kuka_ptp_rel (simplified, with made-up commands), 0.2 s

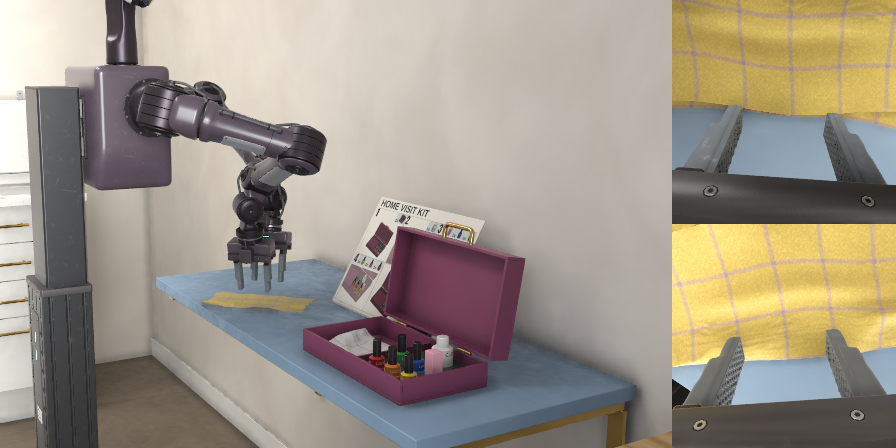R joints 73 26 -108 109 -62 -28 122, 363 -32 57, 12 12 -99, 71 -71 0, 62. L joints 91 15 -127 89 -48 10 30, 434 40 56, -12 -12 -99, -71 71 0, 62. Torso joints 812. Base. Camera -544 -2029 607, 49 85 -18, 87 -50 0

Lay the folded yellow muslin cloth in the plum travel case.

R: PTP_REL {A1 -1.70, A2 -0.13, A3 -1.06, A4 -0.82, A5 1.89, A6 -1.55, A7 -1.29}
L: PTP_REL {A1 -1.90, A2 -0.55, A3 -0.40, A4 -0.94, A5 0.54, A6 -0.84, A7 0.18}
